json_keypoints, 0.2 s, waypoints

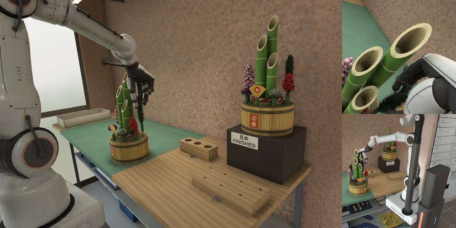R 606 165 288, 0 1 -100, 94 34 1, 42, tips 22 35 177, 34 99 178, 9 98 177, -14 60 82, -31 59 74. Base. Camera -79 -586 461, 76 61 -23, 61 -79 -7
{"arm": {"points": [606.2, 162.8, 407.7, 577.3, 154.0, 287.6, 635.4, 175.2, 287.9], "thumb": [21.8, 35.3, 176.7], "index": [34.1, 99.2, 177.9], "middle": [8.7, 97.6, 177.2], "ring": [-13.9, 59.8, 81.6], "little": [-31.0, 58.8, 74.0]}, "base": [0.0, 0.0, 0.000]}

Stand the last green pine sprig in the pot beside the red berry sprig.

{"arm": {"points": [606.5, 162.8, 406.3, 584.6, 156.5, 286.2, 628.8, 172.6, 286.5], "thumb": [22.7, 41.5, 175.6], "index": [32.8, 96.3, 177.1], "middle": [8.6, 95.2, 176.5], "ring": [-14.1, 60.0, 81.4], "little": [-30.6, 58.9, 73.9]}}
